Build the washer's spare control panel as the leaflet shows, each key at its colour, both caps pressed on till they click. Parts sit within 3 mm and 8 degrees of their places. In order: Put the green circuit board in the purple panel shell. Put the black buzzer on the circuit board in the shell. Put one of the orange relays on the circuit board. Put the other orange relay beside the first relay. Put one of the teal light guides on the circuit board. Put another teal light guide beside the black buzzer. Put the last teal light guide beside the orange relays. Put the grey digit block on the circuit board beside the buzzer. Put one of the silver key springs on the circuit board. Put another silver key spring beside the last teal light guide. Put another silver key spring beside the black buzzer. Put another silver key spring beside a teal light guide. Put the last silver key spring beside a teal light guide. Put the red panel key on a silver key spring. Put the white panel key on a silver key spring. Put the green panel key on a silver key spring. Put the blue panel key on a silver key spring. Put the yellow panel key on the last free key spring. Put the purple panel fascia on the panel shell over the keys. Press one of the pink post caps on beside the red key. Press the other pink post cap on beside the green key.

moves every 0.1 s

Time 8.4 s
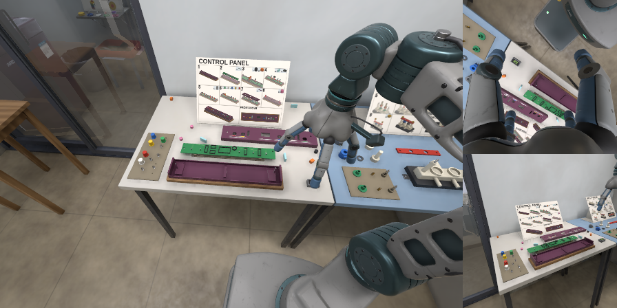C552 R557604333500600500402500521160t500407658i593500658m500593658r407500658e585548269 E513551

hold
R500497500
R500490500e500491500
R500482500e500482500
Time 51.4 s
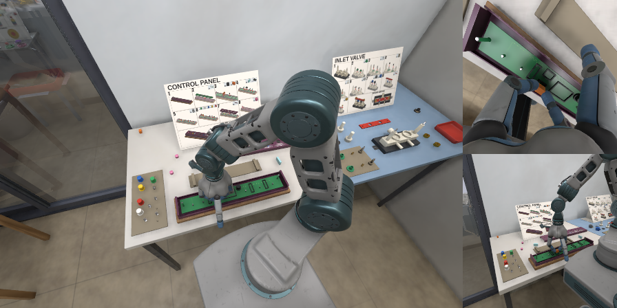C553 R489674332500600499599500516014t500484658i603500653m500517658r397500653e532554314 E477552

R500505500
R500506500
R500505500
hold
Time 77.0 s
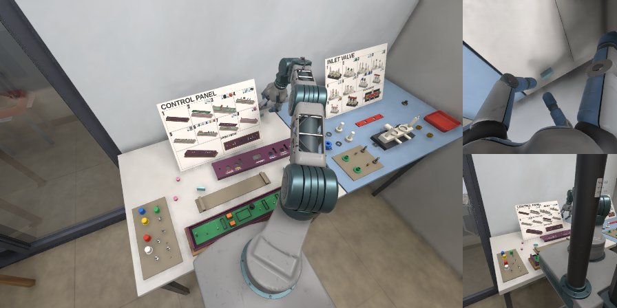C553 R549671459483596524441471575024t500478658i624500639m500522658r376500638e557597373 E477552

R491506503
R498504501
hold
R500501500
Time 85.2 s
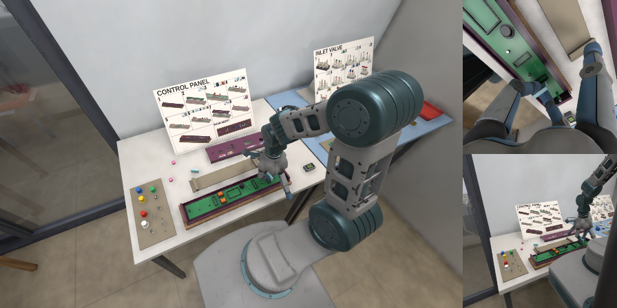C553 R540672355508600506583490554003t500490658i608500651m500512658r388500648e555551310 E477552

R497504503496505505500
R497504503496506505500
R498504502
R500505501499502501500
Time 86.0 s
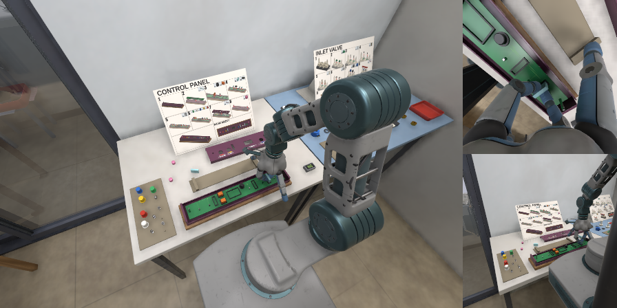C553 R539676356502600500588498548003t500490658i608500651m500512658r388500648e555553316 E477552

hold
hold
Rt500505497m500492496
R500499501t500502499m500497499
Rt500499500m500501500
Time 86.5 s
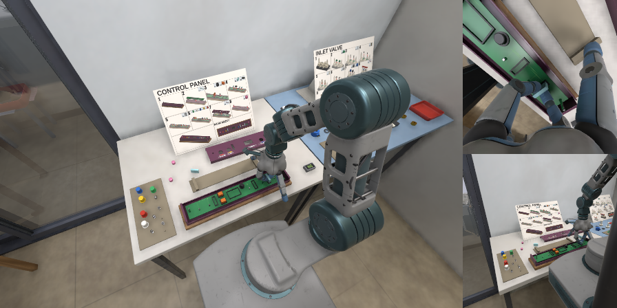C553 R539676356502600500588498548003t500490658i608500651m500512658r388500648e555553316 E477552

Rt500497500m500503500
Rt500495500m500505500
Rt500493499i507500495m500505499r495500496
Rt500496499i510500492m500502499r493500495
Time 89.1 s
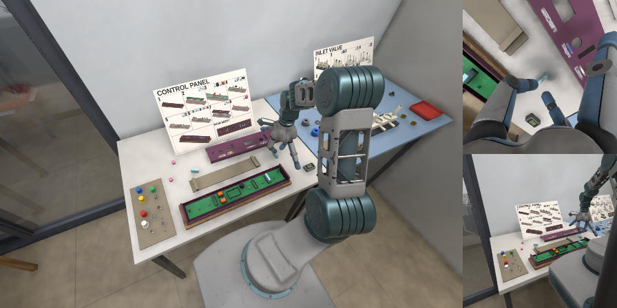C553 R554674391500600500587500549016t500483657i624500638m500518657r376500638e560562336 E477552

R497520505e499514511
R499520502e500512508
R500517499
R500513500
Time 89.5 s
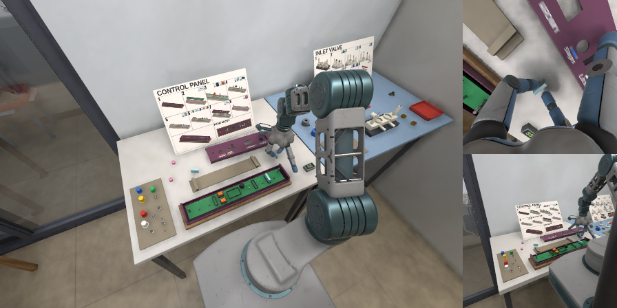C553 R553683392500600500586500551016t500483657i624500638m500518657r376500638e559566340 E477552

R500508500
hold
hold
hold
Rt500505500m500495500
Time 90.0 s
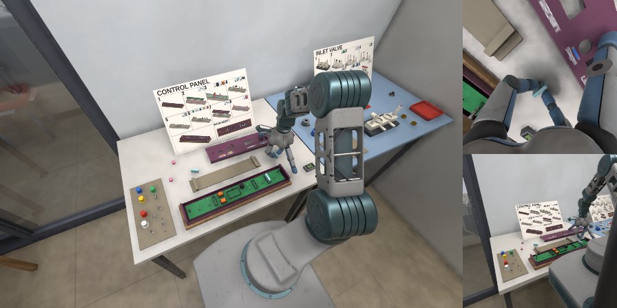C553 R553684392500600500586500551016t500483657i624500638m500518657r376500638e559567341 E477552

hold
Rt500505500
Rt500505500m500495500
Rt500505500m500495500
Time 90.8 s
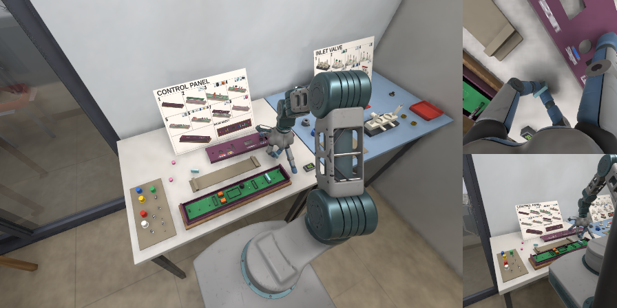C553 R553684392500600500586500551004t500489657i622500640m500512657r378500640e559567341 E477552

Ri493500506m500492496r507500506
Ri493500505r507500505
Ri494500505r506500505
hold
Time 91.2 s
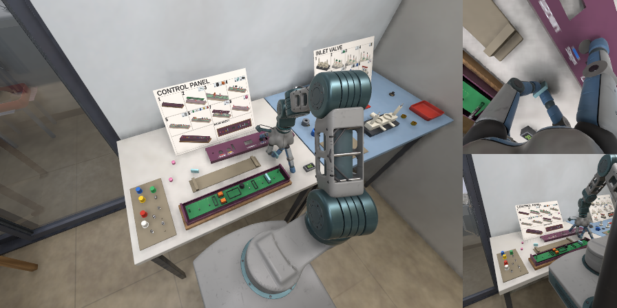C553 R553684392500600500586500551004t500489657i614500647m500512657r387500647e559567341 E477552

R500494499i494500504r506500504
R499483498i498500502r502500501
R495472493
R490466483500501500500i499500501r502500501
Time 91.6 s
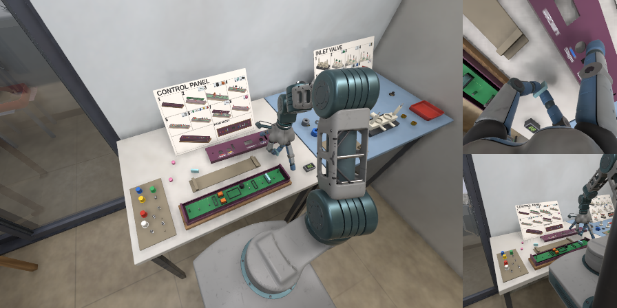C553 R552676389500600500586500550004t500489657i611500649m500512657r390500649e559564337 E477552

R484469471500502500500i500500499r505500503
R478479461499503500500
R475489456499503500500
R474495454499502500500r503500502
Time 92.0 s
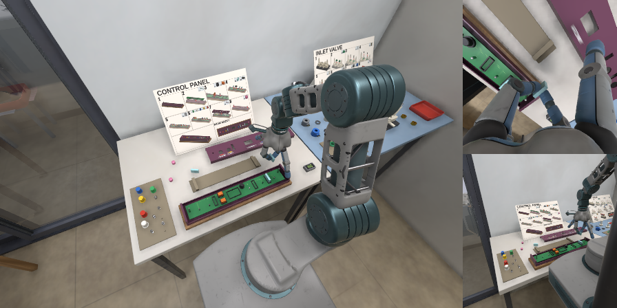C553 R543668373500600501588500547004t500489657i611500649m500512657r395500652e558555323 E477552

R474496453499502500500
R473496453499503500500
R474498457499503500500
R476502463499502501500
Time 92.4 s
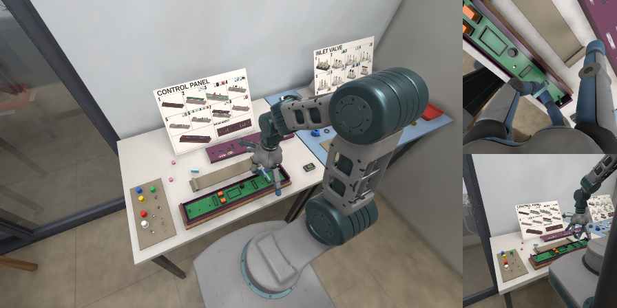C553 R532667354500600501590499543003t500489657i611500649m500512657r396500653e556550311 E477552

R481508474499501501500
R487512487
R492512496
R496508499
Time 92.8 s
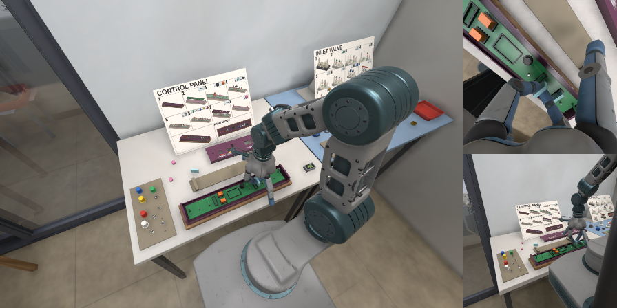C553 R527671349500600500590500543003t500489657i611500649m500512657r396500653e554550310 E477552

R499504500
hold
hold
hold
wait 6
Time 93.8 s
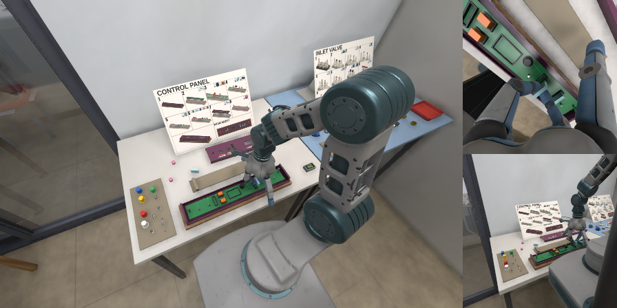C553 R527672349500600500590500543003t500489657i611500649m500512657r396500653e553550311 E477552

R499501500500501500500
R497502500e498502501
R496504501e497504502
R496504501
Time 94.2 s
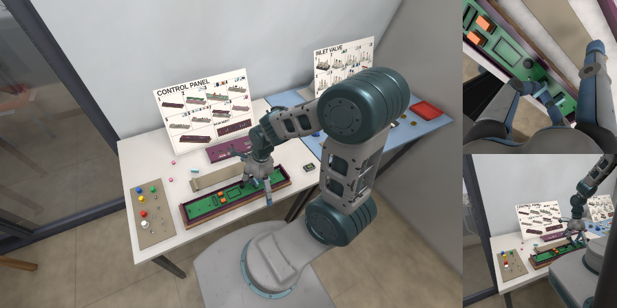C553 R526673349500600500591500542003t500489657i611500649m500512657r396500653e552551312 E477552

R498505501
R499505501
R500505500
R500505500
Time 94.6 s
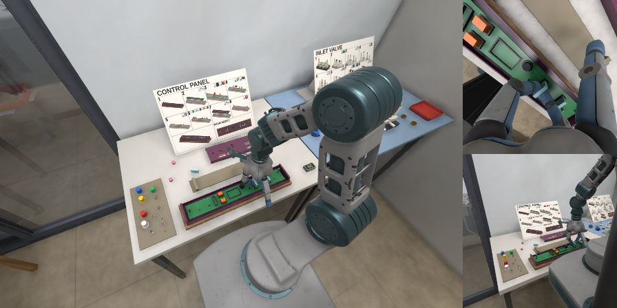C553 R525675349500600500591500542003t500489657i611500649m500512657r396500653e551552314 E477552

R500506500
hold
hold
hold
R500500500t500504498m500493497r499500499
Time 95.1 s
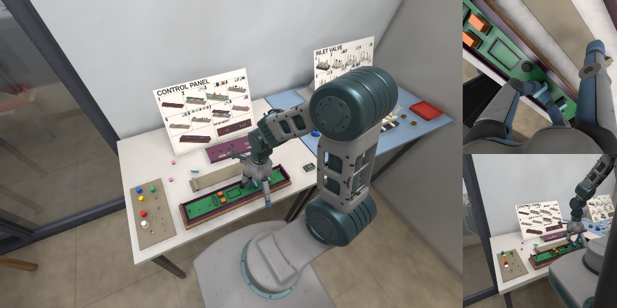C553 R525676349500600500591500542003t500489657i611500649m500512657r396500653e550552315 E477552

R500499500t500502499m500497499
Rt500499500m500501500r500500501
Rt500497500m500503500
Rt500496500m500504500
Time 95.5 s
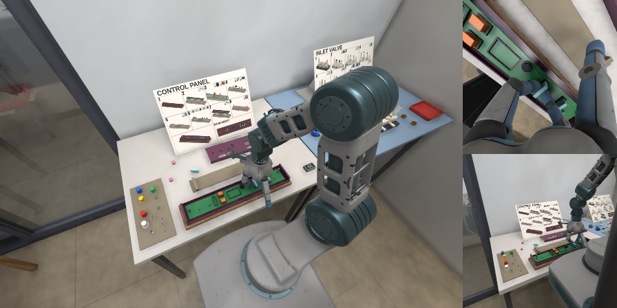C553 R525676349500600500591500542007t500488657i611500649m500514658r396500653e550552315 E477552

Rr501500500
Rt500496500i505500496r492500495
R495492502500495500500t500485500i507500495m500513500r491500494
R489483504500488500500t500485500m500514500r485500489
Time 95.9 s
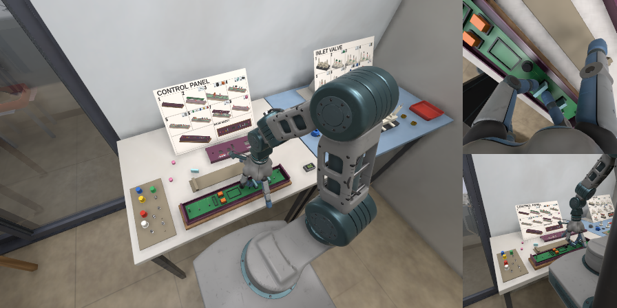C553 R525676349500600500590500543014t500483657i613500647m500517658r393500652e550552314 E477552

R476485509500474500500t500488500i506500495m500512500
R463493513500459500500i506500495
R455499517500450499500i506500495r495500495
R453500517500448500500r495500495
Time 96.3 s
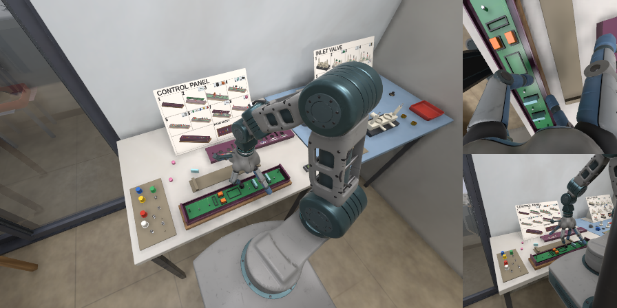C553 R511671354500600500554500584042t500469657i621500641m500530658r380500642e544552318 E477552

R453500516500448500500
R453499516500447500500
R453499516500447500500i501500499e471511517
R453499517501448501500e470513517
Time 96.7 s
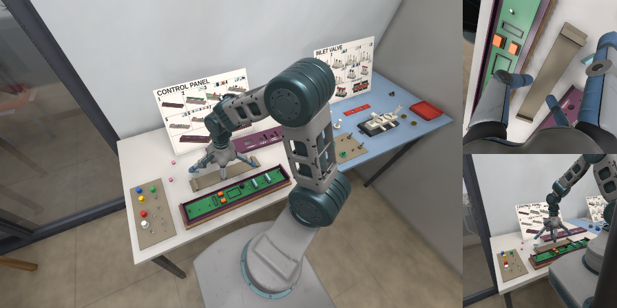C553 R491670361501600499480501598043t500469657i623500639m500531658r376500638e531556327 E477552

R453500517501448501500e470513516
R453500517501448500500
R457500515500451500500
R462499513500457500500
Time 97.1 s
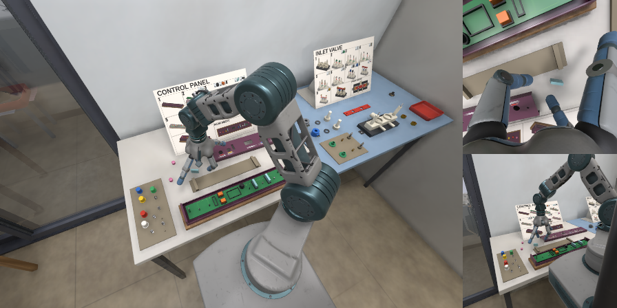C553 R472671368501600499418501558043t500469657i624500638m500531658r376500638e518562334 E477552

R471502510501467501500
R480505507501478501500
R490506503500489500500
R497505501500496500500
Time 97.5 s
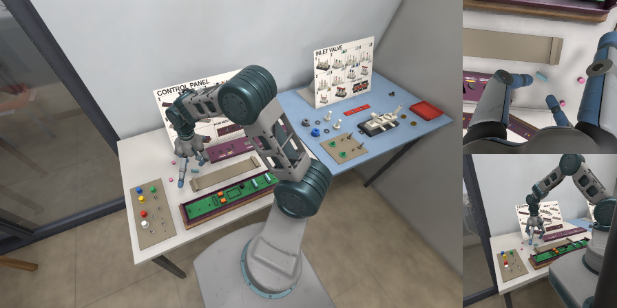C553 R463672371500600500403500526043t500469657i624500638m500531658r376500638e510565337 E477552

hold
hold
hold
hold
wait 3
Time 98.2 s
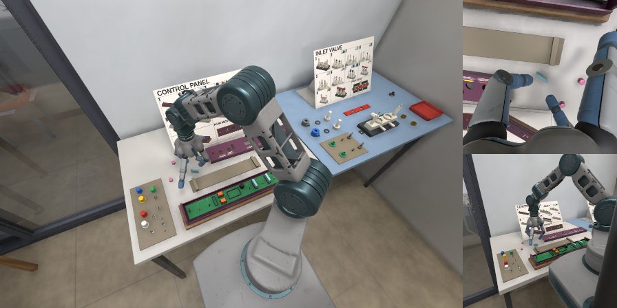C553 R462673371500600500403500524043t500469657i624500638m500531658r376500638e510566338 E477552

R500508497
R499516494500499500500
R499521494
R500521497
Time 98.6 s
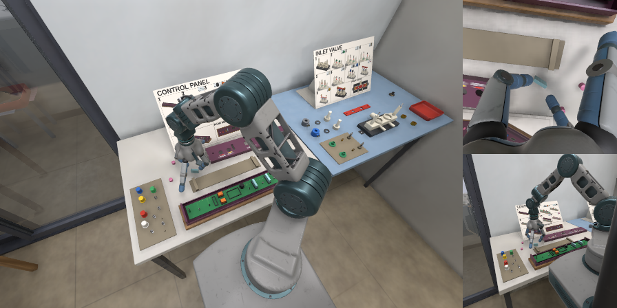C553 R462677370500600500403500524043t500469657i624500638m500531658r376500638e508567338 E477552

R501517499
R501513500
R500507500
hold
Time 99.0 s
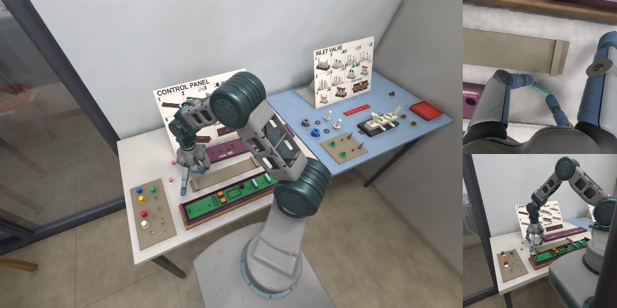C553 R462684369501600500403501524043t500469657i624500638m500531658r376500638e506570339 E477552

hold
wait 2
Rt500505500m500494500
hold
Rt500505500m500494500
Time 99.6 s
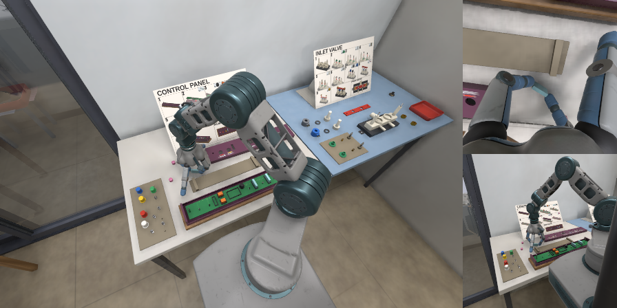C553 R462684369500600500403500524035t500472657i624500638m500527658r376500638e506570339 E477552

Rt500505500m500494500
Rt500501500m500498499
Rt500503498i499500501m500494497r501500501
Rt500505497i496500504m500491495r503500503
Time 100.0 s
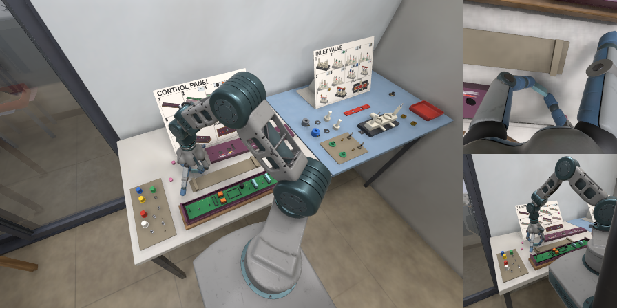C553 R462684369500600500403500524032t500474658i624500638m500525658r376500638e506570339 E477552

Ri493500506r506500505
Ri493500506m500492497r507500505
Ri493500506r507500505
Ri493500505r507500505
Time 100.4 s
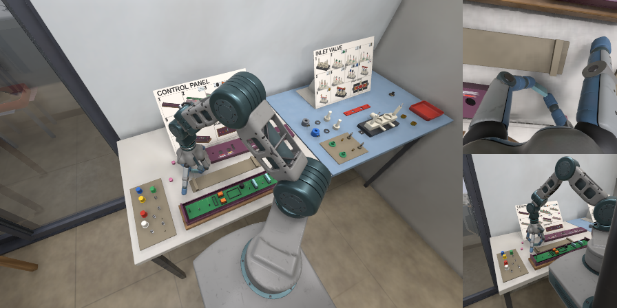C553 R462684369500600500403500524030t500475657i615500646m500524657r384500644e506570339 E477552

hold
Rr504500503
R501495498500501500500i495500503r505500503
R503485496500503500500i494500504r505500503
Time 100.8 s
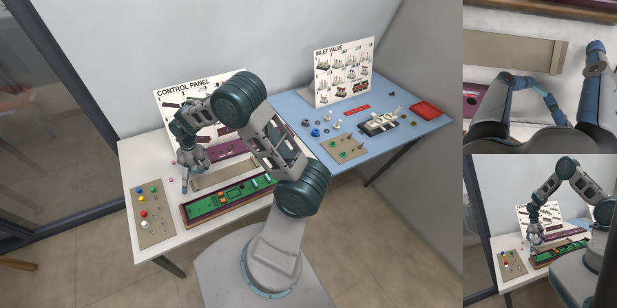C553 R462683369500600500403500524030t500475657i611500649m500524657r389500648e506569339 E477552

R510480487500511500500e516487487
R520481474500522500500i495500503r503500502e524483479
R527484464500531500500i498500501e528480474
R530486460500534500500r502500502e530480472
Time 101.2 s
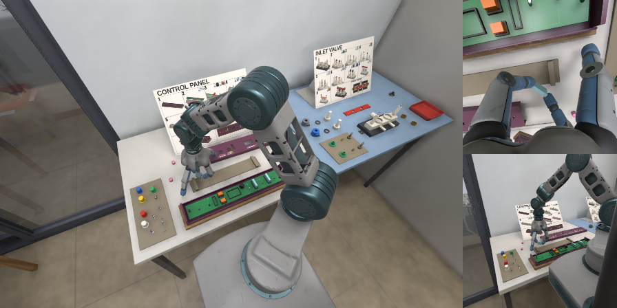C553 R471675358500600500417500556030t500475657i604500653m500524657r393500650e515562331 E477552

R531488459499535500500i499500500r503500502
R531488459499535500500
R529489461499533499500i498500501r504500502
R525491466499530499500
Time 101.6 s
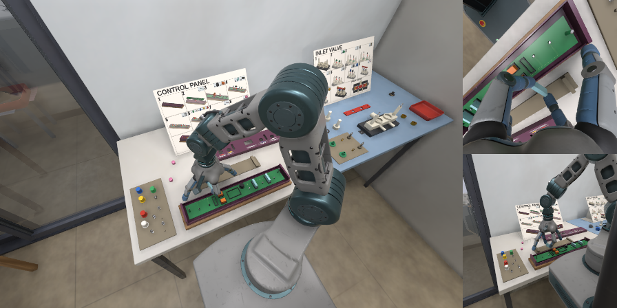C553 R482670343500600501449499586030t500475657i603500653m500524657r396500652e528555319 E477552

R518496473499522500500
R510503480499513500500
R503507488499506499500
R499506494
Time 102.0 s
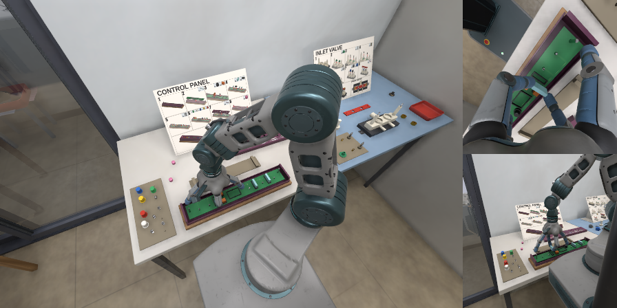C553 R487671334500600500470500595030t500475657i602500653m500524657r398500653e533553315 E477552

R499503498
hold
hold
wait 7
R499501499
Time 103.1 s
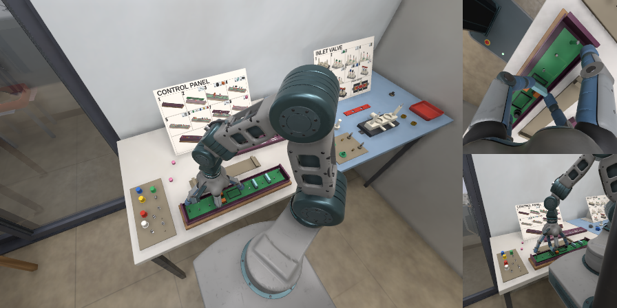C553 R487672333500600500470501595030t500475657i602500654m500524657r398500653e532553315 E477552

R498503497500501500500
R498503496
R498503496500501500500
R499504497
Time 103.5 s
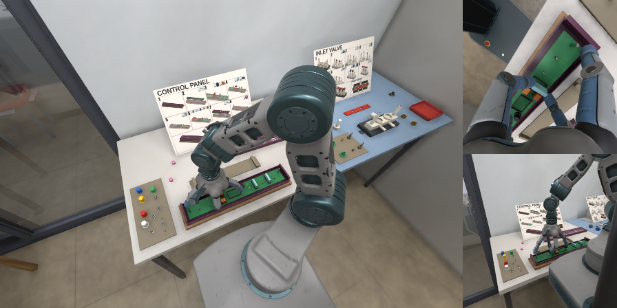C553 R486673332500600500471500596030t500475657i602500654m500524657r398500653e531553315 E477552

R499505498
R500506499
R500506500
R500506501
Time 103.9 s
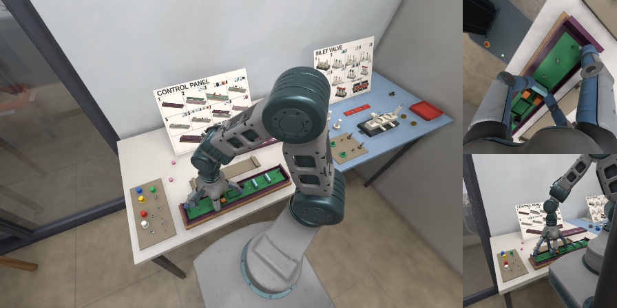C553 R486675331501600500472501596030t500475657i602500654m500524657r398500653e529554315 E477552

R500504500
R501502500
hold
R500500500
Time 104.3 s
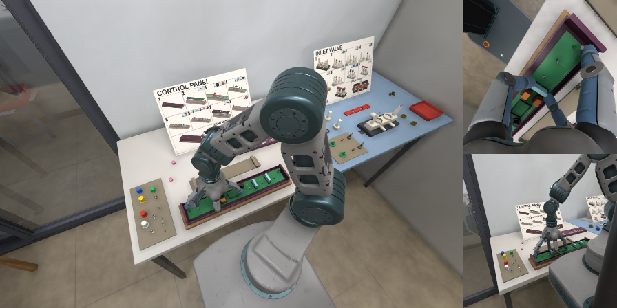C553 R486676332500600500472501596030t500475657i602500654m500524657r398500653e528554316 E477552

hold
hold
Rt500504499m500493498
R500499500t500501500m500498499
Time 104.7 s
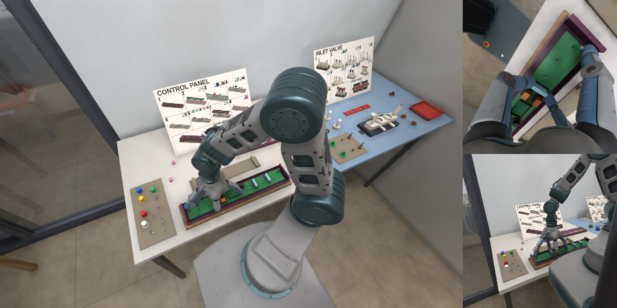C553 R486676332500600500472500596030t500475657i602500654m500524657r398500653e528554316 E477552

Rt500499500m500501500
Rt500497500m500503500
Rt500497500m500503500
hold
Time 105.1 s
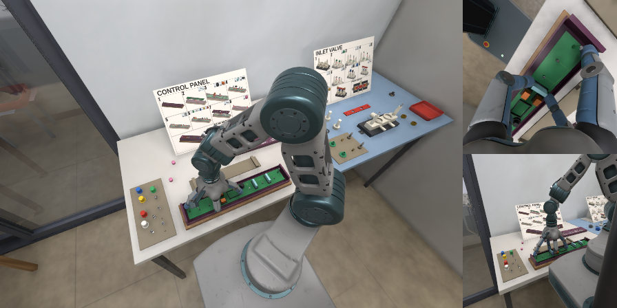C553 R486676332500600500472501596036t500472657i602500654m500527658r398500653e528554316 E477552

Ri509500495m500503500r491500495
Ri514500491r485500491
R502495501500501500500i514500490r484500489
R505485502t500499500i512500491r488500491
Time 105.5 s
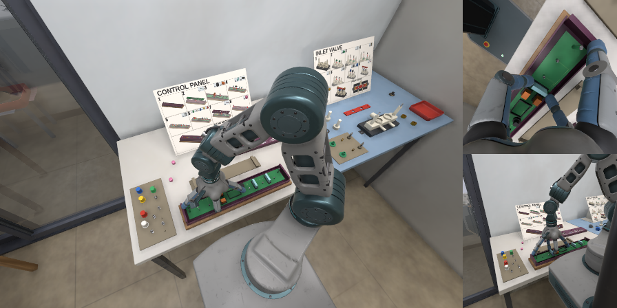C553 R487675332500600500472501596039t500471657i614500646m500529658r386500646e529554315 E477552

R516481506500502500500i509500492r491500493
R532485513500503500500i507500495
R544492518500504500500r497500497
R549496520500505500500i502500498
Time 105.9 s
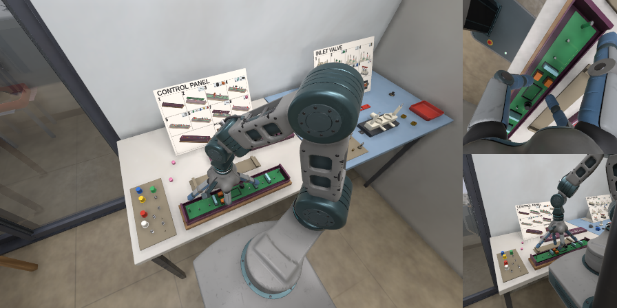C553 R496669335500600500475500597040t500470657i623500639m500530658r377500639e541551313 E477552

R550498520500506500500
R550498520500506500500
R550498520500505499500e523502488
R550498520500505499500
